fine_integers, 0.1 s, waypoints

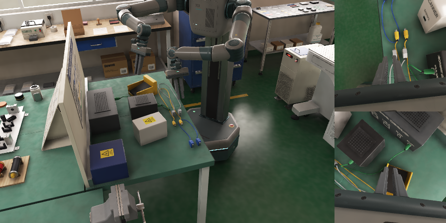R 688 -147 199, 34 -2 -94, -9 -100 0, 13. L 658 159 110, 25 34 -91, 80 -60 -1, 14. Base. Camera 1770 939 968, -64 -51 -58, -60 80 -4
68836,-14690,19945,30822,-1335,5367,1307,65765,15917,10991,-25811,-12889,-5655,1427,0,0,0

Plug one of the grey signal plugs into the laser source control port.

68832,-14695,19955,30810,-1356,5325,1307,66871,14332,10790,-26153,-12486,-5768,1427,15,17,2
